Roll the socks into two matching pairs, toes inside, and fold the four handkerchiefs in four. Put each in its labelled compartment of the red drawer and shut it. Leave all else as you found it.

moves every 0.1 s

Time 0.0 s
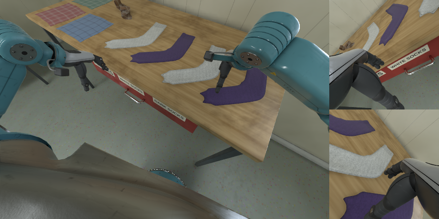C561 R549581330500600500538500593096t515488623i521606624m504606625e596555265 L429587338500600500462500407096t515512623i521394624m504394625e375573269 E522561

hold
E510491
E535470
E565444
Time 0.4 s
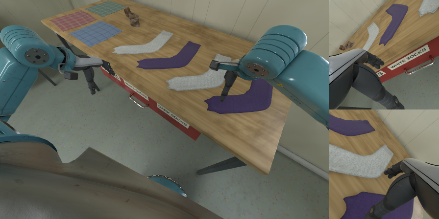C556 R556583324500600500545500589096t515488623i521606624m504606625e598556256 L438588342500600500455500411096t515512623i521394624m504394625e379574278 E527557

E586426
E587425
E566443
hold
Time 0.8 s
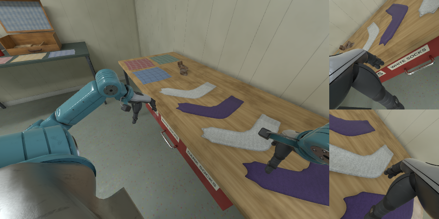C540 R583588295500600500573500569096t515488623i521606624m504606625e599561217 L478594352500600500427500431096t515512623i521394624m504394625e400579311 E546540

hold
hold
hold
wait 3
E492502
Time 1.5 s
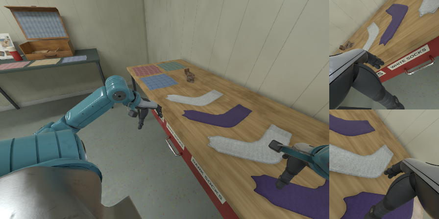C538 R585588292500600500575500566096t515488623i521606624m504606625e599562213 L481594352500600500425500434096t515512623i521394624m504394625e403580314 E548538

E469508
E437516
E405524
E383529
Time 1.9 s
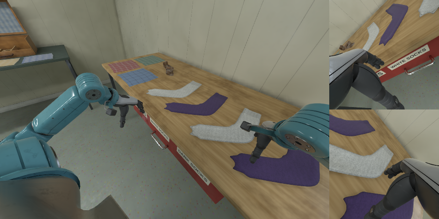C541 R569587311500600500558500581096t515488623i521606624m504606625e600560237 L454593346500600500442500419096t515512623i521394624m504394625e386579292 E535541

E375531
E384529
E408523
E443514
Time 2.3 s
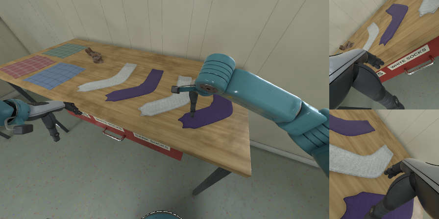C549 R520585338500600500511500599096t515488623i521606624m504606625e584558289 L403591312500600500489500401096t515512623i521394624m504394625e371576231 E506549

hold
hold
hold
hold
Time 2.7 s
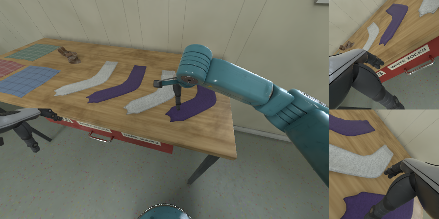C550 R510584340500600500501500600096t515488623i521606624m504606625e578558297 L396590303500600500499500400096t515512623i521394624m504394625e371576219 E500550

hold
hold
R505498504e506493500 L506495511500499500500
R511496509t500502501i500498501m500498500e511486500 L513489522500498500500t500498501i500502501m500502500
R515495513t500505501i500497501e513487499 L518485528500498500500t500494501i500504501
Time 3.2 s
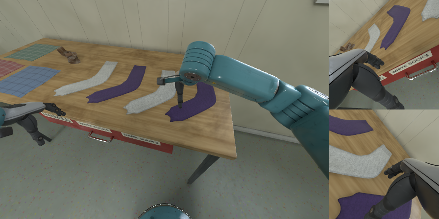C550 R513583342500600500501500600096t515489623i521605625m504605625e580555297 L400587309500600500501500400096t515511623i521395625m504395625e368571225 E500550

R515495513500501500500t500502501i500498501 L520486528500498500500t500499501i500502501
R512496511m500498500 L518489523501497499500t500499500i500501500m500502500
R510497509t500499500 L515491517501497499500m500502500e494468522
R509497508 L513493514500498499500e500490522
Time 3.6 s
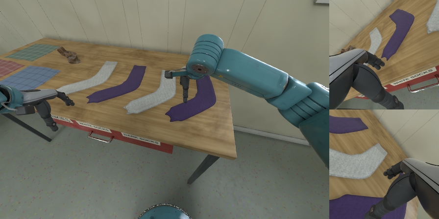C550 R518582347500600500502500600096t515490624i521602625m504603625e584553297 L407583318500600500505500400096t515508624i521398625m504397625e363553238 E500550

R509497509t500502500i500499500m500498500 L514494516500498499500t500499500i500502500m500503500e508513529
R513498512t500505501m500499500 L522495519500497499500m500502500e517530540
R516497516500501500500t500511502i500496501m500497500 L530494522501497500500t500497500i500503500m500503500e525533549
R518497518t500501500i500502499m500499500 L537495523501496501500t500494501i500503501m500501500
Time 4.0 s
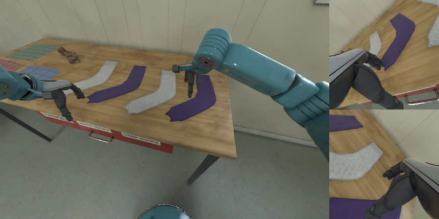C550 R524581353500600500503500600086t515498625i521596627m504601625e586551296 L417581326500600500509500400091t515506624i521401625m504400625e369563254 E500550

R518497520t500508501i500501500m500497500 L541497522500496500500t500488502i500507501m500503500
R518497520t500498499i500506498m500497500 L545497520500496500500t500497500i500502500m500501500
R517498520t500500499i500503498m500496500 L548498519500495500500t500491501i500506501m500504500e533499546
R517499521501501500500 L550499518500495500500t500502499i500499499e530485542
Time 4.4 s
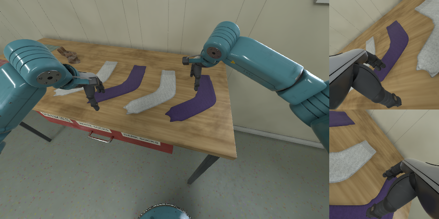C550 R531580361500600500503500600084t515498625i521596627m504598625e588550295 L437580334500600499516499401078t515497625i521406626m504403625e384568275 E500550

R517499522t500501500i500502499m500497500 L551499516501495500500t500497500i500502500m500502500e530480539
R516499522500501500500i500504498 L553499511501495500500t500485500i500510500m500506500e532478536
R516500521t500503500i500501498m500496500 L552500508500495500500t500498500i500503500m500505500e533476533
R515500521t500504500i500505498m500499500 L550500505500496500500i500502499m500505500e534474529
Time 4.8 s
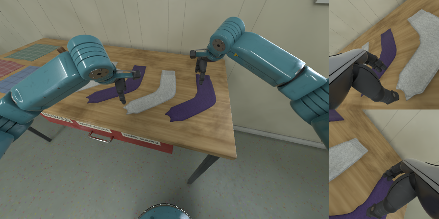C550 R539579370500600499504501600080t515500625i521595627m504594625e588548295 L459580339499600500524500403066t515491625i521412626m504408625e398559291 E500550

R513501522501501500500t500514500i500498500m500495500 L549501501500496499500t500497499i500502500m500503500e534474525
R512502522t500503500i501501499 L548502498500497499500t501482498i500511500m500506500e534473521
R512503522t500503500i500494500m500495500 L547503497500498499500t500499499i500503500e535473518
R512505521i500492499m500496500 L546505496500498500500t500498500i500504500m500505500e536473515
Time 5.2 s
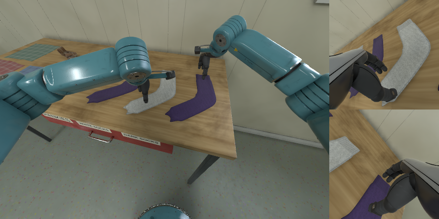C550 R544580380500600500505500600070t515507625i521593626m504589625e585547297 L480581338500600500528500404054t516485624i521417626m504414625e413547300 E500550

R511507520t500503499i500490499m500495500 L544507494500498500500t499507500i500498499m500503500e537474512
R510507520501501500500t500503500i500501500m500498500 L542507492500498499500e537476508
R508508519t500515499i500495500m500494499 L539507491500498499500t500501500i500501500m500503500e537481505
R507508518t500503500m500496500 L537507490500498500500e536491503
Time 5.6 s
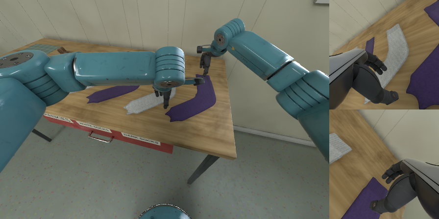C550 R548584388500600500506500600055t515515624i521587626m504584625e580547299 L497584335500600500531500405056t515489624i521418625m504417625e430537304 E500550

R507509517t500502500i500493500m500495500 L535508489t500498500i500503500m500503500e535496501
R506507517i500496500 L532508489500499499500t500496500i500503500m500501500e532499500
R505506514t500504500m500499500 L527506490501499499500t500490499i500506499m500503499
R503504508500501500500t500510499i500495500m500498500 L516503494t499500500i500500501m500501500
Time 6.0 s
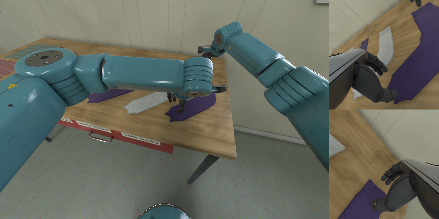C550 R551587394500600500506500600050t515516624i521581626m504581625e572545301 L509587330500600500533500406046t515482624i521423625m504420625e444536304 E500550

Rt500499500i500499500m500499500 L505501498500500500500t500503500i500498500
hold
Lt500502500
R500502499t500497500 L500501500500499500500
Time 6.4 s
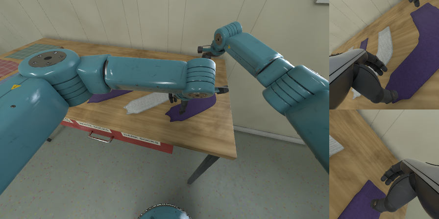C550 R551587395500600500506500600051t515514624i521580626m504580625e571545301 L510587330500600500533500406052t515487624i521420625m504420625e445537304 E500550

R500507498 L501507500500497500500
R501512498 L502512500500495500500
R502515498500501500500 L502515501500495500500
R501515497 L502515501500495500500
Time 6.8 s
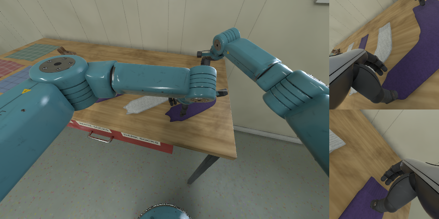C550 R551592394500600500507500600051t515514624i521580626m504580625e573548301 L511592330500600500539500408052t515486624i521420625m504420625e447539303 E500550

R501515497 L502515500500495500500
R501514497500501500500 L502513500500495500500
R501508498 L501508500500497500500
hold
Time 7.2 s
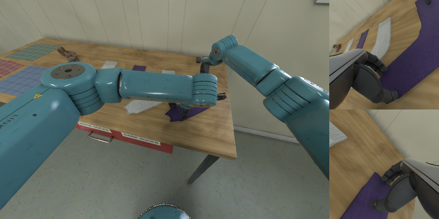C550 R551596393500600500508500600051t515514624i521580626m504580625e574551300 L511596330500600500544500410052t515486624i521420625m504420625e450543303 E500550

hold
hold
R500502500 L500502500
R500503500 L500503500
hold
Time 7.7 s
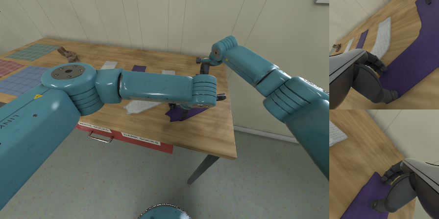C550 R551597393500600500508500600051t515514624i521580626m504580625e574551300 L511597330500600500544500410052t515486624i521420625m504420625e450543303 E500550

hold
hold
R499501500 L500501500
R499502500 L500503500
R500502500
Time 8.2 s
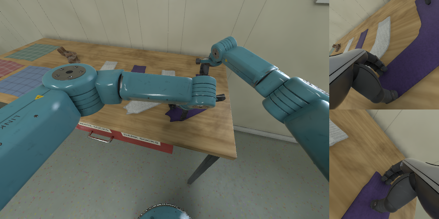C550 R551598393500600500508500600051t515514624i521580626m504580625e574551300 L511598330500600500544500410052t515486624i521420625m504420625e450544303 E500550

hold
hold
R500502500 L500501500
R500503500 L500503500
hold
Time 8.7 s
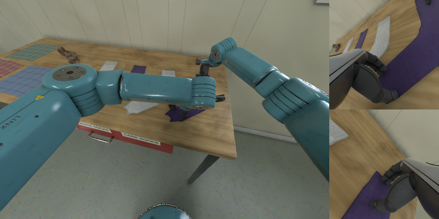C550 R551598393500600500508500600051t515514624i521580626m504580625e574552300 L511598330500600500544500410052t515486624i521420625m504420625e450544303 E500550

hold
R500502500 L500502500
R500503500 L500504500
R500503500m500501500
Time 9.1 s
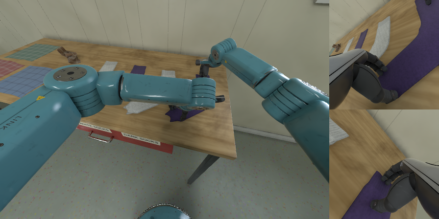C550 R551599393500600500508500600052t515514624i521580626m504580625e574552300 L511599331500600501544501410052t515486624i521420625m504420625e450544303 E500550

hold
Lm499499500
Li500500501m499499501
Rt500502500i500497499m500498500 Lt500498500i500503500m500502500
R500502500t501509499i500494499 L500502500t501491500i500506500
R500501500t501521497i500487498m500494499 Lt501480497i500513498m500506499
Rt503533492i500480497m500489498 Lt502468492i500521496m500511498
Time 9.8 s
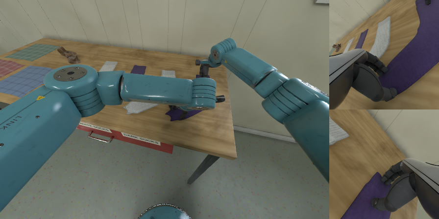C550 R551599393500600500508500600039t516522623i521574624m504578625e574552300 L511598331500600501544501410039t516478624i521425625m504422625e450544303 E500550

Rt502530491i500480496m500487498 L500501499t502470490i500521495m500513497
Rt501515495i500488497 Lt501485496i500512498m500509499
Rt499499502i500497500m500494500 L500500500t500502502i500502501m500505501
Rt499495504i500500501m500498501 Lt499506504i500500501m500501502
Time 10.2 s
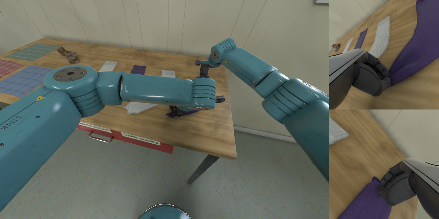C550 R551599393500600500508500600002t517545618i521559622m504565623e574552300 L511599330500600500544500410003t517456619i521440623m504435623e450544303 E500550

Rt499491504i500503501m500501501 Lt499509504i500497501m500499501
Rt499486504i500509502m500505502 Lt499514504i500492502m500495501
Rt499482503i500511502m500507501 Lt499517503i500489502m500494501
Ri500509502m500506501 Lt499515502i500490501m500494501
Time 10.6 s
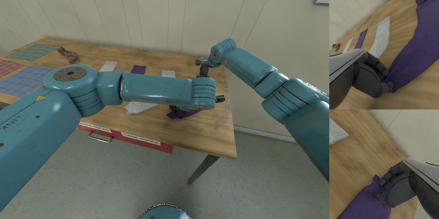C550 R551599393500600500508500600021t516531623i521566624m504568625e574552300 L511599330500600500544500410021t515469623i521434625m504432624e450544303 E500550

Rt499490501m500505501 Lt500512501i500492501m500496501
Rt500493501i500504501 Lt500508501i500494501m500497501
Rt500495501 Lt500506501
Rt500500501i500500501m500499500 Lt500499501i500500501m500501501
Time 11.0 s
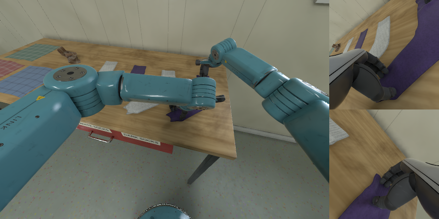C550 R551599393500600500508500600035t515521624i521571625m504572625e574552300 L511598330500600500544500410038t515481625i521428625m504428625e450544303 E500550

Rt500507499i500496499 Lt501492499i500503500m500501500
Rt501515497i500492498m500496499 Lt501480496i500510498m500505499
Rt502520495i500488497m500494499 Lt502471492i499517495m500509497
Rt502517495i500490497m500494498 Lt502474491i499517495m500510497
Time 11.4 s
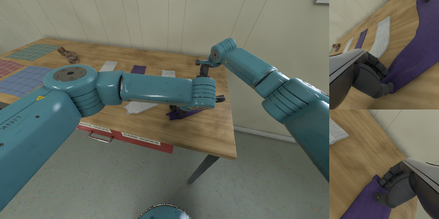C550 R551599393500600500508500600016t516534622i521563624m504568624e574552300 L511599330500600500544500410013t516463621i521437624m504433624e450544303 E500550

Rt501514495i500490497m500494498 Lt502485495m500508498
Rt500507498i500494499m500495499 Lt501495499i500506499m500504500
Lt501497499i500505499
Rt501508498i499493498m500496500 Lt500497500i500506499m500501501
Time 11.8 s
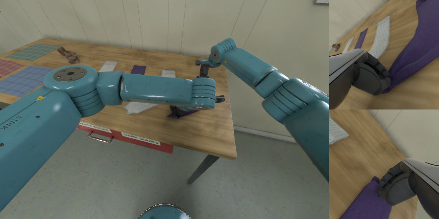C550 R551599393500600500508500600001t517543620i521557623m504561623e574552300 L511599330500600500544500410000t516456620i520441623m504440623e450544303 E500550

Rt501510496i499491497m500496499 Lt500498500i500505499
Rt501512495i499490496m500496499 Lt500497500i500506499m500502500
Rt501511496m500497500 Lt501494498i500507498m500503499
Rt502514494i500487495m500496499 Lt501492497i500509497m500504499
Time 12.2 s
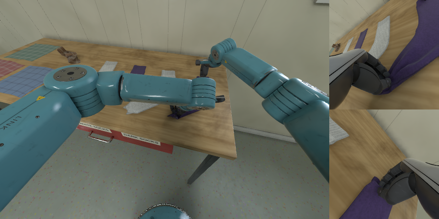C550 R551599393500600500508500600000t516544620i520558623m504557623e574552300 L511599330500600500544500410000t516456621i521442624m504443623e450544303 E500550

Rt503519491i500483494m500495499 Lt502486494i500513495m500505498
Rt503522489i499481492m500494498 Lt502482492i499515494m500506498
Rt503524488i498480491m500493498 Lt503476487i499520491m501507497
Rt504525487i499479490m500493497 Lt503475486i499521490m501507497
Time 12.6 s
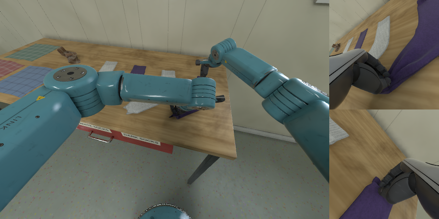C550 R551599393500600500508500600000t515546620i520557624m504555623e574552300 L511599330500600500544500410000t516455621i520442624m504446622e450544303 E500550

Rt505525486i501478490 Lt504474486i499522490
Rt505526486i500477490m501492497 Lm500507497
Ri500476489 Li500523490
Lt502474485m500507497
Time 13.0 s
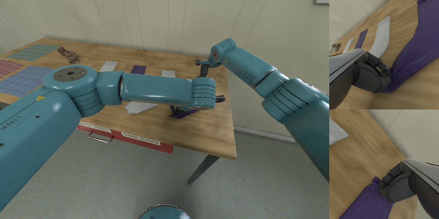C550 R551599393500600500508500600000t515546621i521556625m504554623e574552300 L511599330500600500544500410000t517454621i524442625m504448622e450544303 E500550

Rt505527485i500476488m500492496
Rm500491496 Lt503474485i496523489
Li497524489
hold
Rt505527485 Lt504473485m501507498
Lt504473485
R500499501 L500500500t504472484i498524488
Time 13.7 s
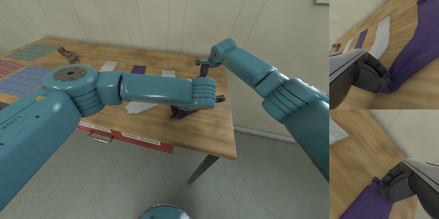C550 R551599393500600500508500600000t515546621i520556625m504554624e574552300 L511598330500600500544500410000t516455621i521443625m505449623e450544303 E500550

R501494501i499476488 L500494500i498525488m500507497
R500487500t505528484 L500488500e500490501
R500482500 L500484500
R500482500i498476488 L500483500t504471484
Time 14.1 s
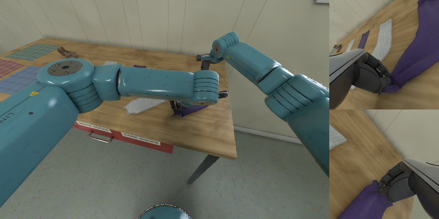C550 R551593393500600500508500600000t515546621i522556625m504554624e575549300 L511593330500600500544500410000t516455622i522443625m504449623e450541303 E500550

R500483500m501491495 L499483500
R500483500 L500482500m501507496
R500483500 L500483500t504470483i497526487m501508496
R500484500 L500484500e500485499
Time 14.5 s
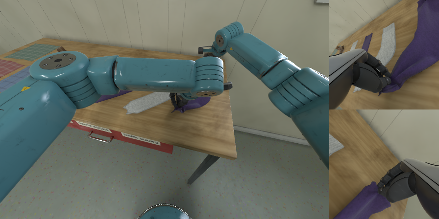C550 R551586393500600500508500600000t515546621i521555625m504554624e575546300 L511586330500600500544500410000t516455622i522443626m504449623e449538303 E500550

R500491500 L500490500e500487499
Le500494500
hold
L500500501
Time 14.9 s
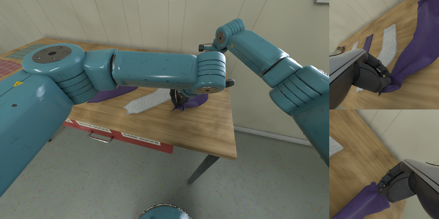C550 R551584392500600500508500600000t515546621i521555625m504554624e575545300 L511584330500600500544500410000t516455622i522443626m504449623e449534303 E500550

hold
hold
hold
R500500500
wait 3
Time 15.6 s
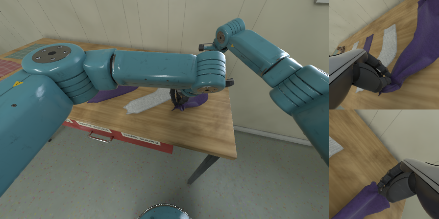C550 R551584392500600500508500600000t515546621i521555625m504554624e575545300 L511584330500600500544500410000t516455622i522443626m504449623e449534303 E500550

R500489500 L500490500e500488499
R500478500 L500479500e500478498
R500473500 L500473500e500476497
R500475500 L500473500e500476496
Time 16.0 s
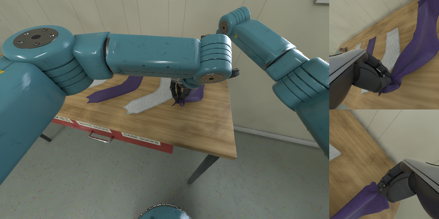C550 R551576393500600500508500600000t515546621i521555625m504554624e574541301 L511576330500600500544500410000t516455622i522443626m504449623e449527302 E500550

R500474500 L500473500e500475495
R500473500 L500474499e500477495
R500474500 L500474500e500477494
R500476500 L500476500e500477493
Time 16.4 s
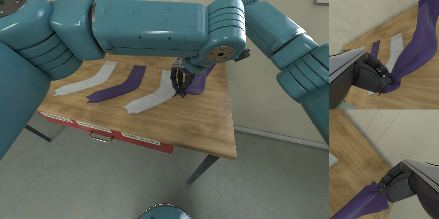C550 R551565393500600500508500600000t515546621i521555625m504554624e572535301 L511564330500600500545500410000t516455622i522443626m504449623e450517300 E500550

R500484500 L500484500e499485495
R500494499
hold
hold
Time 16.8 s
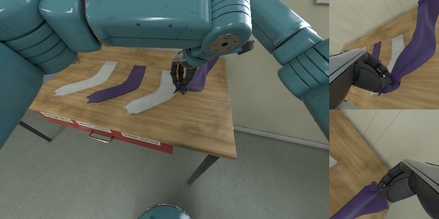C550 R551562393500600500508500600000t515546621i521555625m504554624e571532301 L511562330500600500544500410000t516455622i522443626m504449623e450513299 E500550

R500500500
hold
hold
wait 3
B501505500
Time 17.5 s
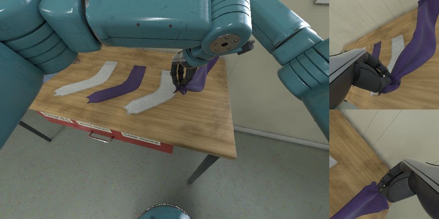C550 R551562393500600500508500600000t515546621i521555625m504554624e571532301 L511562330500600500544500410000t516455622i522443626m504449623e450514299 E500550

B504514500
B507524500
B510534500
B513542500
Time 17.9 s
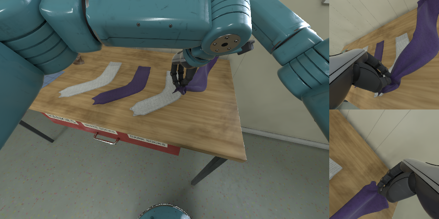C550 R551562393500600500508500600000t515546621i521555625m504554624e571532302 L511562330500600500544500410000t516455622i522443626m504449623e449514299 E500550

B515549500
B516555500
B517560499
B518562499
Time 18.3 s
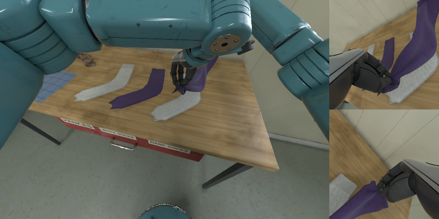C550 R551562393500600500508500600000t515546621i521555625m504554624e571532302 L511562330500600500544500410000t516455622i522443626m504449623e450514299 E500550

B519562500
B518560500
B517557500
B516553500
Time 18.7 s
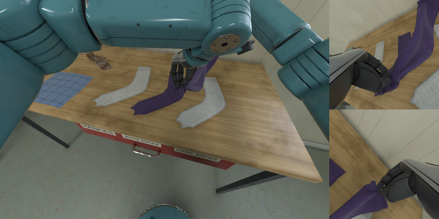C550 R551562393500600500508500600000t515546621i521555625m504554624e571532301 L511562330500600500544500410000t516455622i522443626m504449623e450514299 E500550

B514547500
L501500500 B512540499
B509531499
B506521500
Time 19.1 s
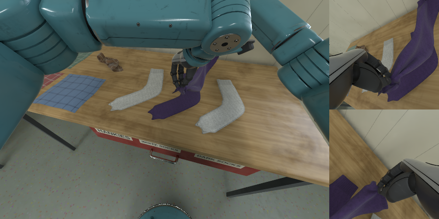C550 R551562393500600500508500600000t515546621i521555625m504554624e571532301 L511562330500600500544500410000t516455622i522443626m504449623e450513299 E500550

B503510501
hold
hold
hold
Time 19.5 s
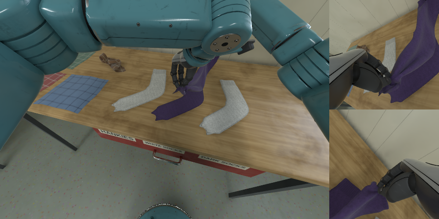C550 R551562393500600500508500600000t515546621i521555625m504554624e571532302 L511562330500600500544500410000t516455622i522443626m504449623e449514299 E500550

hold
Ri498476488
hold
hold
